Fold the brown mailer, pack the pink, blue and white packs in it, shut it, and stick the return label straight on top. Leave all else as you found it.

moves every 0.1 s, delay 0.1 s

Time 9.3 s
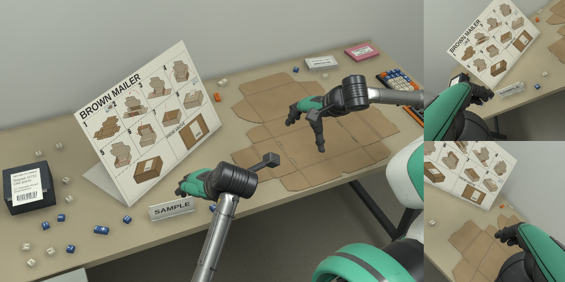C545 R555717476501600500444500583096t515488623i521606624m504606625r487607622l472604602e646697476 L495713416500600500556500417096t515512623i521394624m504394625r487393622l472396602e487711327

hold
Lm500502500
Li498500500m500519499r500511501l500502501
Li496500500m500544485r500542494l502524507
Li495500500m501554462r502563467l506554496
Lm502539457r503549448l507560467
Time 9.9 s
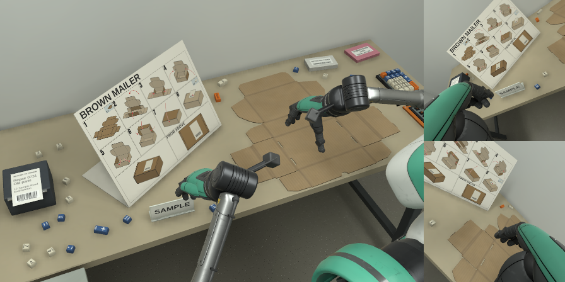C545 R555717476501600500444500583096t515488623i521606624m504606625r487607622l472604602e646697476 L495713416500600500556500417085t515512623i518395624m504430616r487426619l473413608e487711327

Li498500500m501516471l505536455
Lm501503489l501509467
Lm501501494r500500496l500499486
Lm500500495r500500498l500499496
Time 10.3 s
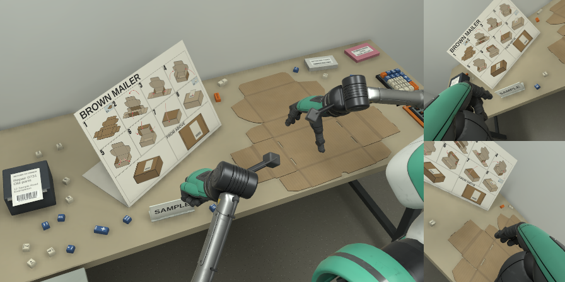C545 R555717476501600500444500583096t515488623i521606624m504606625r487607622l472604602e646697476 L495713416500600500556500417072t515512623i515395624m506456579r490461570l479462564e487711327

Rm500498500 Lr500499496l500499497
Ri498500500m500481499r500489501l500498501 Lm500500499
Ri496500500m500456485r500458494l502476507
Ri495500500m502446462r502437467l506446496
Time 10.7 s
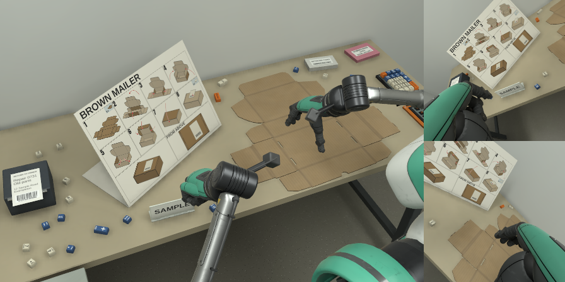C545 R555717476501600500444500583096t515488623i520606624m504592625r487598623l472602604e646697476 L495713416500600500556500417072t515512623i515394624m506457574r490460567l478461560e487711327

Rm502461457r503452448l507440467
Ri498500500m502484471l505464455
Rl501491467
Rm500499494l500501486
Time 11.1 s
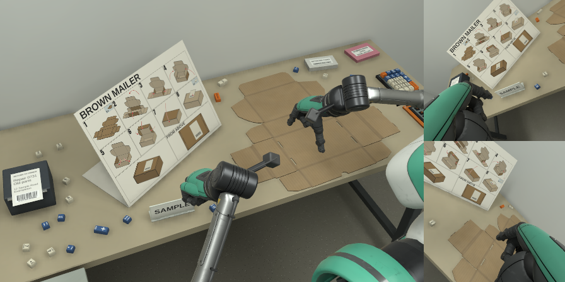C545 R555717476501600500444500583071t515488623i515605624m506543580r490540572l479537569e646697476 L495713416500600500556500417072t515512623i515394624m506457574r490460566l478461560e487711327

Ri500499500m500500495r500500495l500501495
Rt500506502i500494502l500501497 L503511504501507500500t500494502i500505502
Rt500511501i500489501 L507528512503517501500t500489502i500511502
Rt500511501i500485498 L510541517505525501500t500489501i500511501
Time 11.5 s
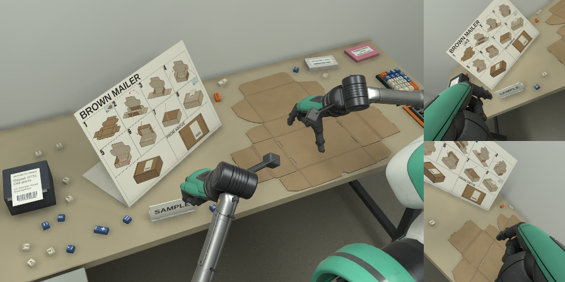C545 R555717476501600500443500583069t515489623i515603625m506543574r490540567l478539560e646697476 L496715417500600500553500415070t515511623i515396624m506457574r490460566l478461560e487712327

Rt500510499i500489495 L511544518505527501500t500490499i500512496
Rt500509495i500490488 L511545518505527501500t500492495i500510491
Rt500511489i501490485 L511545518506527501500t499490490i500512484
Rt501511484i500496493 L511545518506527501500t500488484i500506490
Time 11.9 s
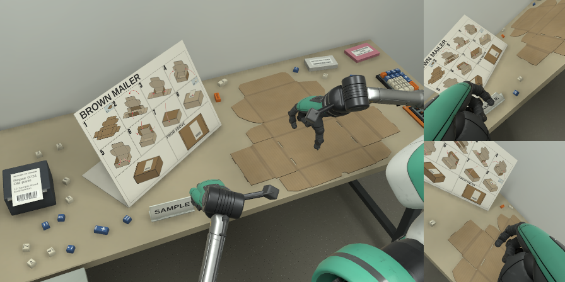C545 R555717476501600500443500583041t515506622i516582616m506543574r490540566l478539560e646697476 L501735425500600507514507401043t515494622i515416619m506457574r490460566l478461560e493720319

Rt499504491i500498495 L511545518506527501500t500495491i500503493
Rt500503493i500499497 L508534514505521501500t501496492i501502496
Rt500505500i501494498m500500499r500500499l501500499 L504516507t500497499i500503499m500500499r500500499
Rt500502498i500500499m500500501r500501500l501500500 Lt500490498i501509498m500500497r500500497l501500498
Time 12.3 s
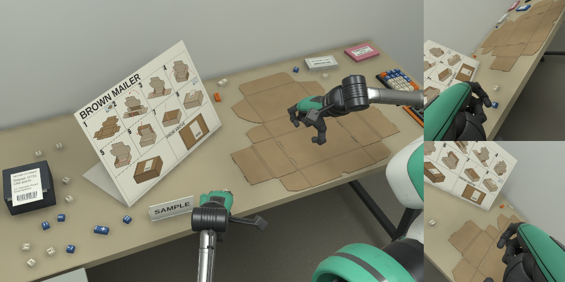C545 R555717476501600500444500583031t516515608i516578608m506543574r490540566l478539560e646697476 L505750432502599513482514403031t516485608i516422608m506457574r490460566l478461560e496725320

Rm500500501 Lt500498499i500502499m500499500r500500499l501500500
Rt500499498 L500500500t500502498i500497499m500500501r500500501
hold
L500500500
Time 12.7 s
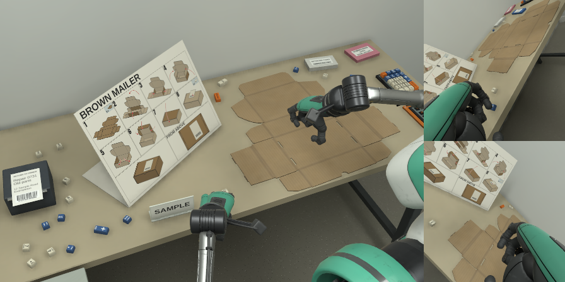C545 R555717476501600500443500582029t516516607i516578607m506543575r490541566l479539560e646697476 L505750432502599514482514403027t516482607i516424607m506456574r490460566l479461559e496725320

R500500499499500500500
R499502496497500501500
R498505492494500502500
R497508487490500503500e505502500
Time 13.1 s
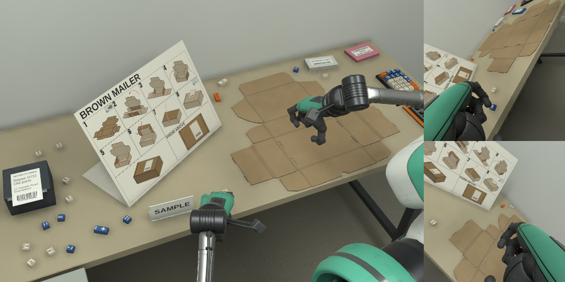C545 R554718474500600497443502582029t516516607i516578607m506543575r490541566l479539560e646698476 L505750432502599514482514403029t516483607i516422607m506456574r490460566l479461560e496725320

R497510483486501505500e506502499
R496510479482502506500e507504499
R496510474478502506500e507506498
R496509470475503506500e508506498
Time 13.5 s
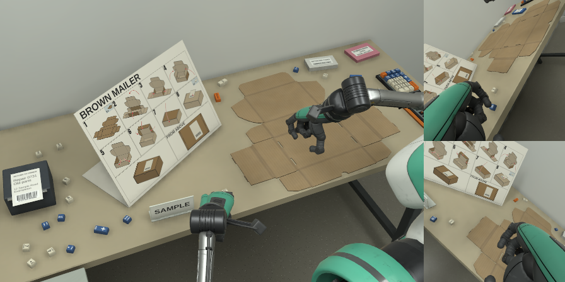C545 R552722466493597476444516581029t516516607i516578607m506543575r490541566l479539560e649700476 L505751432502599514482514403029t516483607i516422607m506456574r490460566l479461560e496725320

R496506466471505507500e510507498
R496503463467507507500e511508497
R496498461463509506500e512509497
R496490461459511505500e512508496
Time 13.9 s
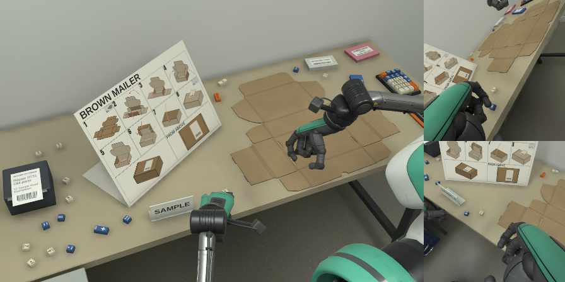C545 R550723450482577439448545573029t516516607i516578607m506543575r490541566l479539560e653703475 L505750432502599514482514403029t516483607i516422607m506456574r490460566l479461560e496725320

R496484463455513503500e513509496
R496476467452515502500e514509495
R496471474449517499500e516509494
R496465483446518497500e516509494
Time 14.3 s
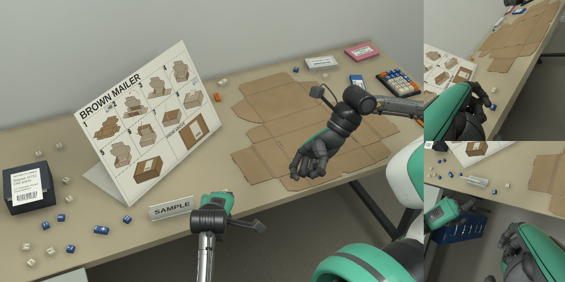C545 R548716435467534412456577546029t516516607i516578607m506543575r490541566l479539560e657705474 L505750432502599514482514403029t516483607i516422607m506456574r490460566l479461560e496725320

R495461494444519494500e517508493
R494461505442520492500e517509493
R494461518440520490500e517507492
R494467530438519488500e518507492
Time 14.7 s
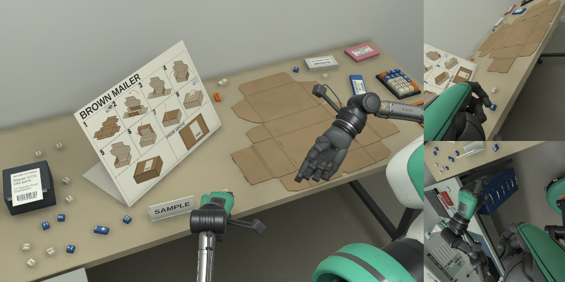C545 R545696433439464430470593478029t516516607i516578607m506543575r490541566l479539560e666709470 L505750432502599514482514403029t516483607i516422607m506456574r490460566l479461560e496725320

R494472542438519487500e517505492
R495482552438520487500e518505491
R498493559438521487500e518504491
R501504563439521487500e518502491
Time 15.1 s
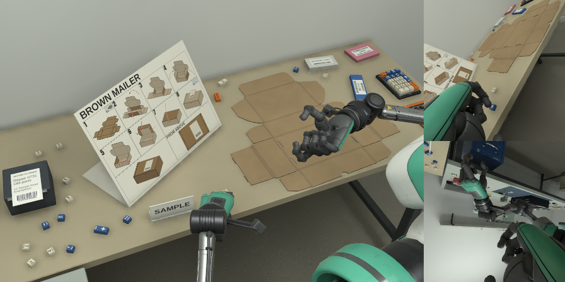C545 R541685454417444496470550419029t516516607i516578607m506543575r490541566l479539560e673710467 L505750432502599514482514403029t516483607i516422607m506456574r490460566l479461560e496725320

R505517564441521486500e517500491
R509527562444521486500e517499491
R514538556446522485500
R519546548448521484500
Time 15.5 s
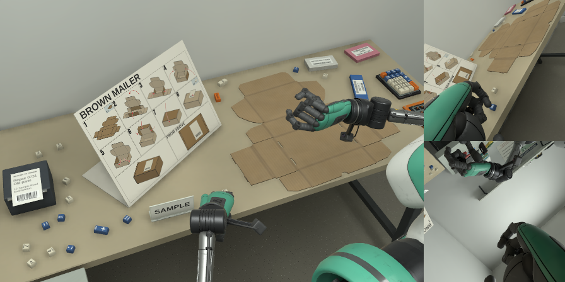C545 R543695482417485554447487416029t516516607i516578607m506543575r490541566l479539560e680709464 L505750432502599514482514403029t516483607i516422607m506456574r490460566l479461560e496725320

R523551538451520484500e515496493
R526553527454519484500e513497493
R528553515457517484500e512497493
R530550505460516484500e511496493
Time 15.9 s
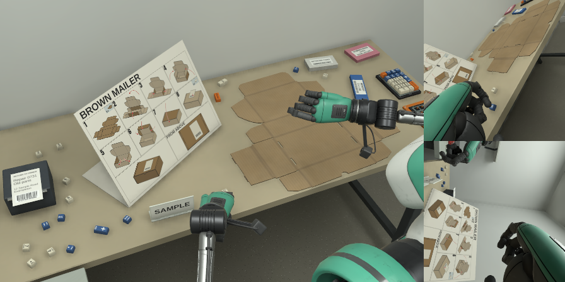C545 R554718496439546564421457456029t516516607i516578607m506543575r490541566l479539560e685707462 L505751432502599514482514403029t516483607i516422607m506456574r490460566l479461560e496725320

R530546497463514484500e510495494
R529541491466512485500e510494495
R527535487469511487500e508494496
R525529484473509488500e507496496
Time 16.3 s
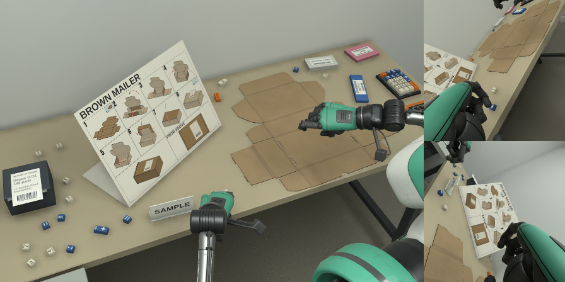C545 R567738494464585539407463494029t516516607i516578607m506543575r490541566l479539560e689705459 L505750432502599514482514403029t516483607i516422607m506456574r490460566l479461560e496725320

R522523483477507489500
R519517484480506490500
R516513486484505491500
R512509488488503493500
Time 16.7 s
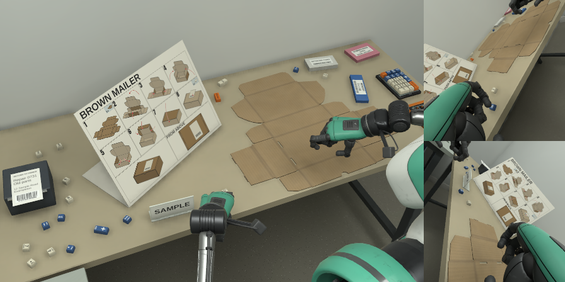C545 R577748486481597513403479514029t516516607i516578607m506543575r490541566l479539560e692703458 L505750432502599514482514403029t516483607i516422607m506456574r490460566l479461560e496725320

R508506491491502496500
R505503495495501498500
hold
hold
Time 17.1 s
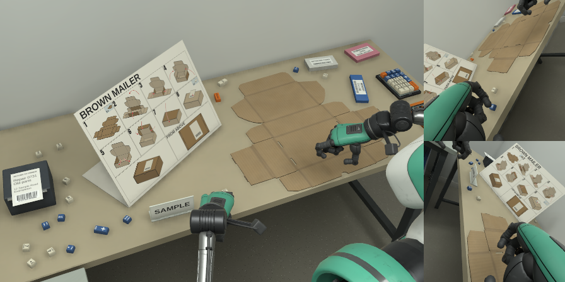C545 R580751483486599503403486519029t516516607i516578607m506543575r490541566l479539560e692702458 L505750432502599514482514403029t516483607i516422607m506456574r490460566l479461560e496725320

hold
B501499499
B504492496
B510480490
B517467484
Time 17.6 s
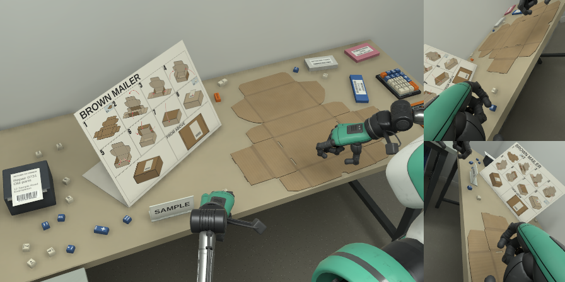C545 R581750483486599503403486519029t516516607i516578607m506543575r490541566l479539560e693702459 L505750433503599514481514403029t516483607i516422607m506456574r490460566l479461560e497725322

B523456478
B526449474
B527445472
B527446473
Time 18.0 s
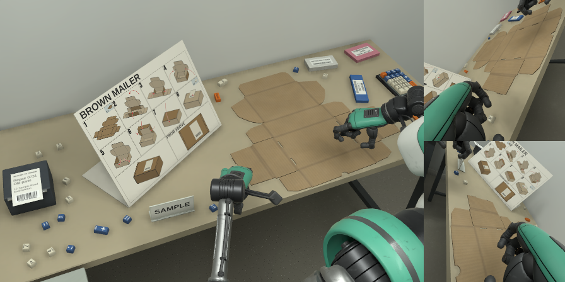C545 R601751505486599504404486526029t516516607i516578607m506543575r490541566l479539560e713702473 L522751460503599514475514404029t516483607i516422607m506456574r490460566l479461560e506725353

B525450475
B521458479
B516469484
B510482491
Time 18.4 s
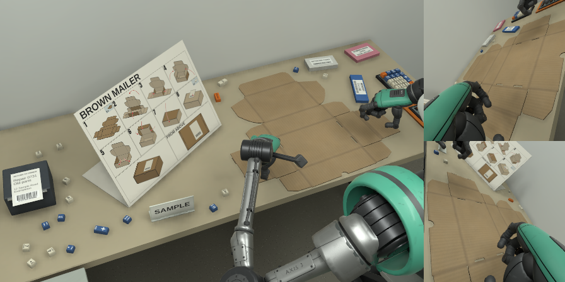C545 R621751524486599504406486532029t516516607i516578607m506543575r490541566l479539560e729702484 L540751484504599513468514406029t516483607i516422607m506456574r490460566l479461560e516725376

hold
hold
hold
hold
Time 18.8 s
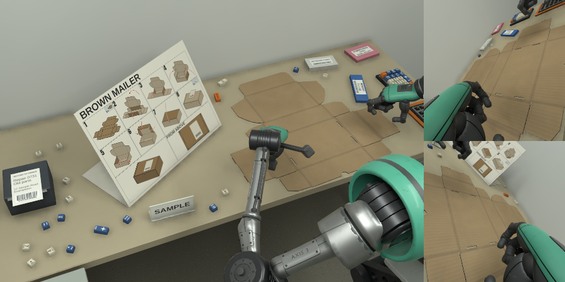C545 R624750526487599505407486533029t516516607i516578607m506543575r490541566l479539560e731702485 L542750487505599513467514407029t516483607i516422607m506456574r490460566l479461560e517725378

hold
hold
hold
hold
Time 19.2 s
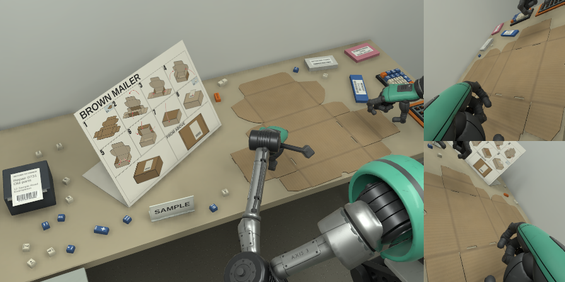C545 R624751527487599505407486533029t516516607i516578607m506543575r490541566l479539560e731702485 L542750487504599513467514407029t516483607i516422607m506456574r490460566l479461560e517725378

R502516499 L503516500
R504533499500501500500 L506533502500501500500
R505540498 L507541502
R504537498 L506537501
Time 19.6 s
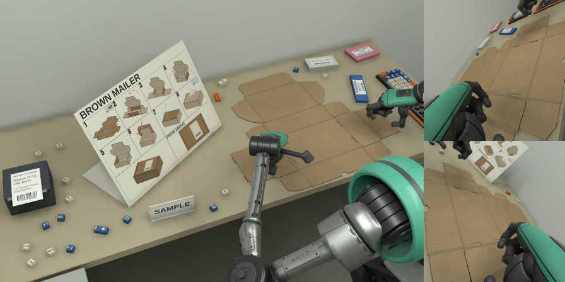C545 R625759526487599505407486534029t516516607i516578607m506543575r490541566l479539560e731705484 L544759488505599513466514407029t516483607i516422607m506456574r490460566l479461560e519728377

R502531498 L504531500
R500524499 L502524500
R500512500 L501514500
R500504500
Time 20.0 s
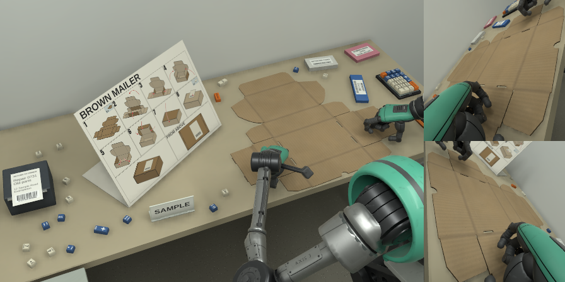C545 R626771525487599505407486534029t516516607i516578607m506543575r490541566l479539560e730708483 L545771488505599513466514407029t516483607i516422607m506456574r490460566l479461560e522731376

R500500500
hold
hold
hold
R500499500
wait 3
R500501500 L500501500
R500503500 L500503500
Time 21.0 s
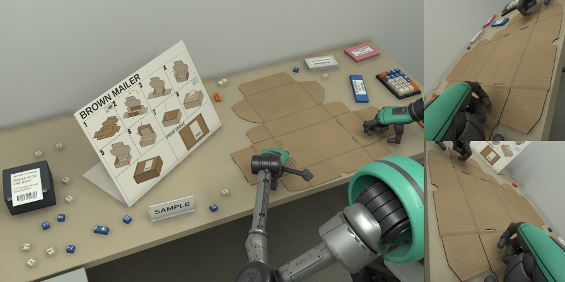C545 R626771525487599505407486534029t516516607i516578607m506543575r490541566l479539560e730708483 L545771488505599513466514407029t516483607i516422607m506456574r490460566l479461560e522731376

R500505500 L500505501
R500506500 L500506501
R501506500 L500506500
R500499500 L500500500t500501500
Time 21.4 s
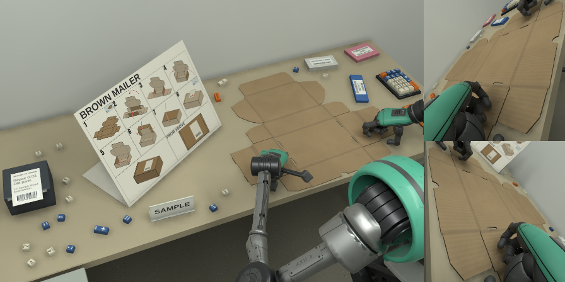C545 R626773525487599505407486533029t516516607i516578607m506543575r490541566l479539560e730709483 L545773488505599514467514407029t516483607i516422607m506456574r490460566l479461560e522732377

R500497501
hold
hold
L500500499
